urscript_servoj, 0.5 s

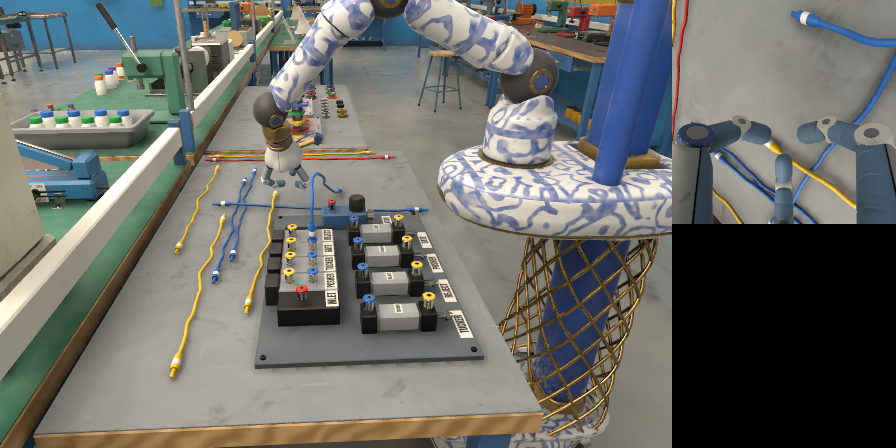R joints -6 55 -12 86 -29 49 -59, 560 -151 854, -12 -52 -85, 17 83 -53, 29, tips 0 -22 132, 20 11 133, -20 11 132. Torso joints 570. Base. Camera 496 999 1309, -4 -89 -45, -100 4 -1
servoj([-0.0972, 0.9666, -0.2052, 1.5016, -0.5079, 0.8635, -1.0258])
rq_move(202)
set_thumb([0.000, -0.022, 0.132])
set_index([0.020, 0.011, 0.133])
set_middle([-0.020, 0.011, 0.132])
set_torso([0.570])
set_base([0.000, 0.000, 0.0000])

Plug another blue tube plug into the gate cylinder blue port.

servoj([-0.0972, 0.9675, -0.2048, 1.4997, -0.5075, 0.8644, -1.0257])
rq_move(203)
set_index([0.020, 0.012, 0.133])
set_middle([-0.020, 0.011, 0.133])
set_base([-0.079, 0.007, 0.0022])
